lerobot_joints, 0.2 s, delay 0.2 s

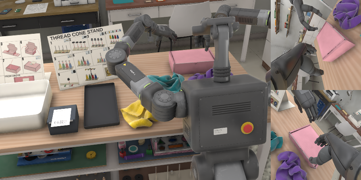R joints 149 32 -115 94 109 -57 38, 589 -82 154, -9 7 -99, 93 37 -5, 57, tips 15 11 124, 21 83 125, 4 83 126, -12 84 122, -28 85 109. L joints 120 32 -85 67 122 -60 -66, 693 91 141, 42 -15 -90, 3 99 -16, 78, tips 15 0 125, 21 -93 126, 4 -93 125, -12 -94 122, -28 -95 107. Torso joints 104. Base. Camera -800 405 856, 83 -7 -56, -12 -99 -5
{"right_j1.pos": 149.2, "right_j2.pos": 32.1, "right_j3.pos": -114.7, "right_j4.pos": 93.7, "right_j5.pos": 108.8, "right_j6.pos": -57.2, "right_j7.pos": 38.4, "right_grip.pos": 60, "right_thumb_x.pos": 15.4, "right_thumb_y.pos": 10.5, "right_thumb_z.pos": 124.3, "right_index_x.pos": 20.7, "right_index_y.pos": 82.8, "right_index_z.pos": 125.1, "right_middle_x.pos": 4.3, "right_middle_y.pos": 82.9, "right_middle_z.pos": 125.6, "right_ring_x.pos": -12.1, "right_ring_y.pos": 83.7, "right_ring_z.pos": 121.9, "right_little_x.pos": -28.0, "right_little_y.pos": 85.2, "right_little_z.pos": 109.5, "left_j1.pos": 119.8, "left_j2.pos": 32.4, "left_j3.pos": -84.8, "left_j4.pos": 67.3, "left_j5.pos": 122.1, "left_j6.pos": -60.2, "left_j7.pos": -66.2, "left_grip.pos": 81, "left_thumb_x.pos": 15.0, "left_thumb_y.pos": -0.3, "left_thumb_z.pos": 124.7, "left_index_x.pos": 20.7, "left_index_y.pos": -93.1, "left_index_z.pos": 125.8, "left_middle_x.pos": 4.2, "left_middle_y.pos": -93.2, "left_middle_z.pos": 125.3, "left_ring_x.pos": -12.4, "left_ring_y.pos": -93.9, "left_ring_z.pos": 121.7, "left_little_x.pos": -27.8, "left_little_y.pos": -94.8, "left_little_z.pos": 107.1, "t1.pos": 104.0, "forward.pos": 0.0, "left.pos": 0.0, "turn_left.pos": 0.0}

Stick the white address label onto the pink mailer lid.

{"right_j1.pos": 149.3, "right_j2.pos": 32.1, "right_j3.pos": -114.8, "right_j4.pos": 93.8, "right_j5.pos": 108.7, "right_j6.pos": -57.1, "right_j7.pos": 38.5, "right_grip.pos": 59, "right_thumb_x.pos": 15.3, "right_thumb_y.pos": 10.5, "right_thumb_z.pos": 124.4, "right_index_x.pos": 20.6, "right_index_y.pos": 82.8, "right_index_z.pos": 125.1, "right_middle_x.pos": 4.3, "right_middle_y.pos": 83.1, "right_middle_z.pos": 125.6, "right_ring_x.pos": -12.1, "right_ring_y.pos": 83.9, "right_ring_z.pos": 121.9, "right_little_x.pos": -27.9, "right_little_y.pos": 85.0, "right_little_z.pos": 109.5, "left_j1.pos": 119.8, "left_j2.pos": 32.5, "left_j3.pos": -84.8, "left_j4.pos": 67.4, "left_j5.pos": 122.1, "left_j6.pos": -60.1, "left_j7.pos": -66.2, "left_grip.pos": 82, "left_thumb_x.pos": 15.5, "left_thumb_y.pos": 0.1, "left_thumb_z.pos": 124.7, "left_index_x.pos": 20.8, "left_index_y.pos": -92.5, "left_index_z.pos": 125.8, "left_middle_x.pos": 4.2, "left_middle_y.pos": -92.6, "left_middle_z.pos": 125.4, "left_ring_x.pos": -12.5, "left_ring_y.pos": -94.1, "left_ring_z.pos": 121.7, "left_little_x.pos": -27.9, "left_little_y.pos": -94.7, "left_little_z.pos": 107.3, "t1.pos": 104.1, "forward.pos": -35.7, "left.pos": -7.2, "turn_left.pos": 9.7}
